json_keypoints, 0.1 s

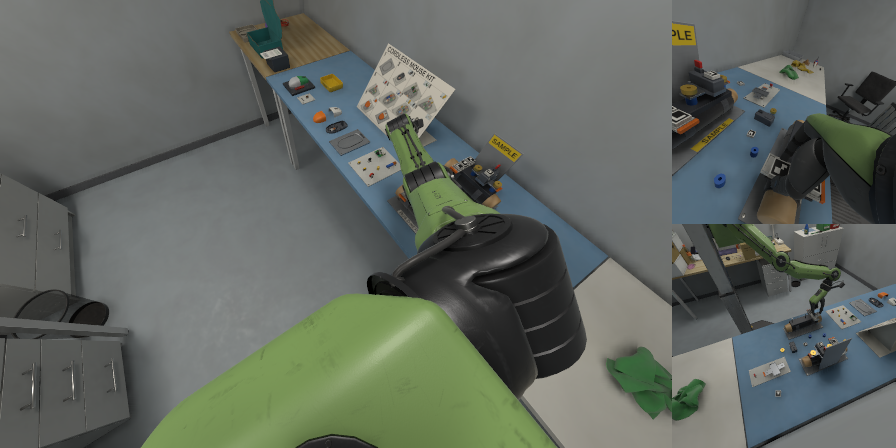R 384 -578 128, -2 -25 -97, -100 2 1, 13, tips 15 27 124, 15 65 126, 7 45 63, -10 43 55. Base. Camera 105 -36 775, 40 -26 -88, -54 -84 0
{"arm": {"points": [385.6, -548.1, 244.4, 400.3, -578.6, 128.1, 367.1, -578.1, 128.5], "thumb": [15.1, 26.5, 124.1], "index": [14.9, 64.8, 125.8], "middle": [6.8, 44.7, 63.0], "ring": [-9.9, 43.0, 55.3]}, "base": [0.0, 0.0, 0.000]}

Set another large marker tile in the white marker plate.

{"arm": {"points": [382.7, -551.1, 243.3, 389.8, -581.1, 126.9, 369.8, -580.6, 127.3], "thumb": [15.9, 35.8, 122.1], "index": [16.2, 54.9, 123.3], "ring": [-9.9, 43.0, 55.2]}, "base": [0.0, 0.0, 0.001]}
